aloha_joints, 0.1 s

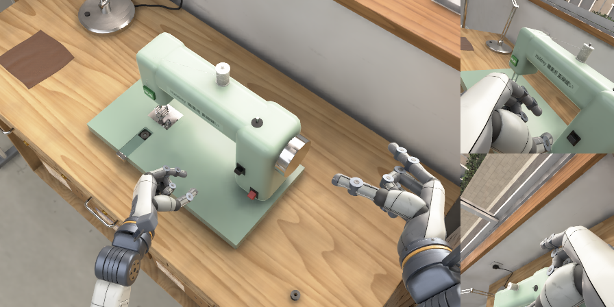R joints 45 69 4 142 -120 92 -35, 421 -236 520, 80 57 -18, 51 -81 -30, 72, tips 15 -12 123, 15 106 124, 6 44 74, -10 41 66, -21 39 60. L joints 16 6 -15 102 18 -44 61, 563 25 222, 42 -78 -47, -90 -43 -10, 15, tips 15 -25 124, 16 -66 125, 7 -43 74, -10 -40 66, -21 -39 59. Torso joints 647. Camera 122 -25 1101, 49 -4 -87, -8 -100 0
[0.281, 0.102, -0.256, 1.781, 0.308, -0.775, 1.060, 0.16, 0.015, -0.025, 0.124, 0.016, -0.066, 0.125, 0.007, -0.043, 0.074, -0.010, -0.040, 0.066, -0.021, -0.039, 0.059, 0.788, 1.212, 0.066, 2.482, -2.102, 1.611, -0.610, 0.75, 0.015, -0.012, 0.123, 0.015, 0.106, 0.124, 0.006, 0.044, 0.074, -0.010, 0.041, 0.066, -0.021, 0.039, 0.060, 0.647]

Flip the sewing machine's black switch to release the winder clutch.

[0.340, 0.040, -0.350, 1.673, 0.100, -0.796, 1.242, 0.19, 0.015, -0.023, 0.124, 0.016, -0.070, 0.125, 0.007, -0.044, 0.074, -0.010, -0.040, 0.065, -0.020, -0.039, 0.060, 0.786, 1.212, 0.068, 2.482, -2.102, 1.610, -0.611, 0.75, 0.015, -0.012, 0.123, 0.016, 0.106, 0.124, 0.006, 0.043, 0.074, -0.010, 0.041, 0.066, -0.021, 0.039, 0.060, 0.647]
